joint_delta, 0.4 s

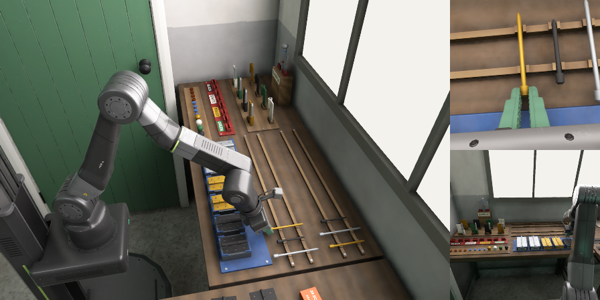R joints 14 38 82 12 35 -22, 633 -185 14, 44 1 -90, 0 -100 -1, 9. Torso joints 359. Base. Camera 398 -806 881, 13 76 -64, 98 -18 -2

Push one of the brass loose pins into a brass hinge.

R494427530485540522491 B500500500
